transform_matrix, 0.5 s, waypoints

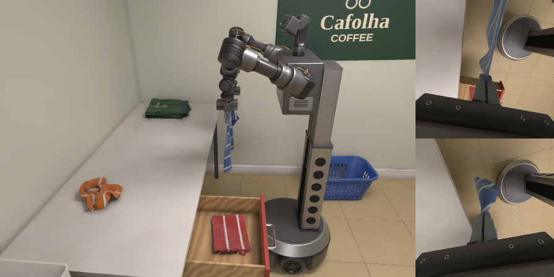R 414 -182 1041, 0 8 -100, -100 2 0, 2. L 421 167 1083, 0 0 -100, -100 2 0, 2. Base. Camera 331 1598 1723, 12 -88 -46, -99 -12 -4
right matrix: -0.021 -1.000 0.002 0.414 -0.996 0.021 0.082 -0.182 -0.082 0.000 -0.997 1.041; gripper: 0.002
left matrix: -0.024 -1.000 0.002 0.421 -1.000 0.024 -0.004 0.167 0.004 -0.002 -1.000 1.083; gripper: 0.002
base: 0.000 0.000 0.000

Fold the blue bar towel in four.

right matrix: -0.020 -1.000 0.000 0.415 -0.967 0.020 0.255 -0.161 -0.255 0.005 -0.967 1.038; gripper: 0.000
left matrix: -0.025 -1.000 -0.005 0.421 -1.000 0.025 0.000 0.134 0.000 0.005 -1.000 1.170; gripper: 0.001
